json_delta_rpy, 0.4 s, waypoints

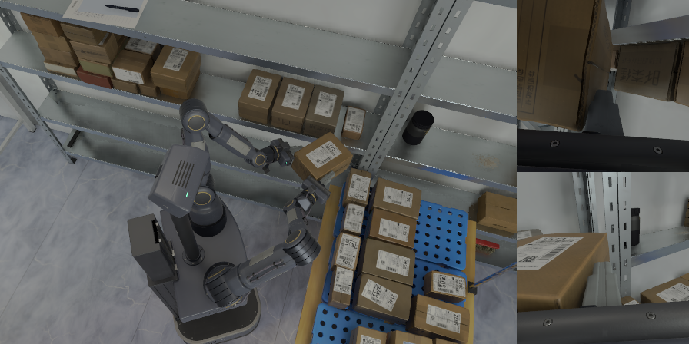R 581 121 1131, 87 49 3, 49 -87 1, 0. L 496 268 1137, 93 15 -34, -19 98 -7, 0. Base. Camera 46 -555 2583, 15 46 -87, 96 -28 2

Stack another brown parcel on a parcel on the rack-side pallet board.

{"right": {"position": {"x": -10.1, "y": 15.0, "z": 4.1}, "rotation": {"roll": 0.5, "pitch": -0.7, "yaw": 2.3}}, "left": {"position": {"x": 6.2, "y": -13.5, "z": 2.4}, "rotation": {"roll": -0.1, "pitch": -0.6, "yaw": -2.0}}, "base": {"forward": 12.7, "left": -2.0, "turn_left": -1.7}}
